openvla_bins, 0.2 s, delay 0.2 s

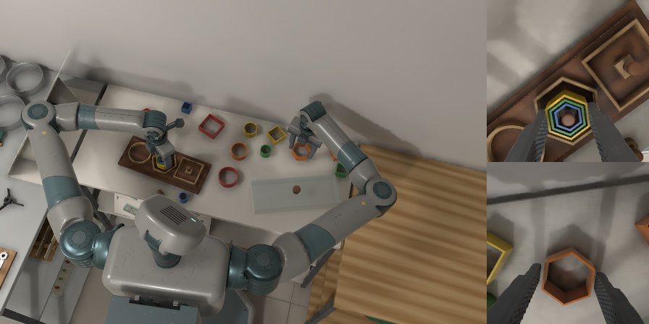R 218 -45 1809, -4 43 90, 86 48 -19, 71. L -290 -9 1747, -4 43 90, 63 71 -31, 51. Base. Camera 1633, 4 -43 -90

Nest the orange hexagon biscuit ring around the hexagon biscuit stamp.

128 128 128 128 128 128 115 128 128 128 128 128 128 132 128 128 128
